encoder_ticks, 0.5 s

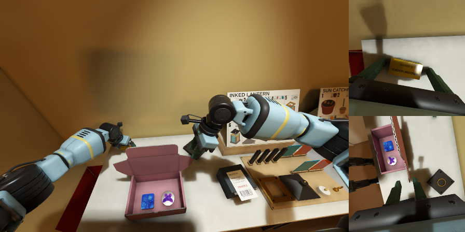R joints 102 43 -79 114 91 -80 -19, 441 -118 987, 0 30 -95, 100 -2 0, 31. L joints 84 24 -75 50 66 -61 10, 672 238 776, 28 -9 -96, -29 -96 0, 110. Torso joints 452. Base. Camera 173 -10 1380, 79 -9 -61, -12 -99 0
3204,2539,1149,3350,3086,1134,1833,31,3005,2318,1200,2620,2796,1356,2156,110,452,0,0,2048

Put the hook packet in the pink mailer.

3204,2538,1149,3348,3087,1134,1832,31,3000,2312,1201,2607,2793,1367,2151,70,452,0,0,2048
